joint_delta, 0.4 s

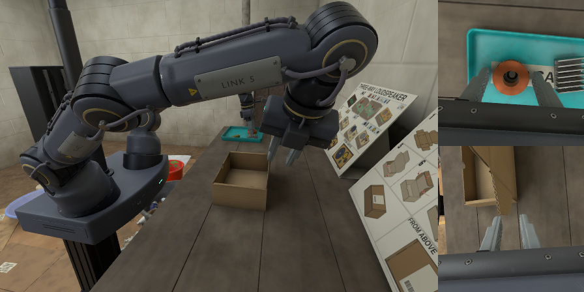R joints 6 56 27 27 -13 110 -76, 604 -177 1046, -20 47 -86, 97 -1 -22, 26. L joints 14 35 -38 77 18 53 -55, 482 535 882, 21 -1 -98, -4 -100 0, 64. Torso joints 460. Base. Camera 582 -580 1219, -23 90 -36, 97 24 -3

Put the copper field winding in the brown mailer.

L500500500501500499500481 B500500500
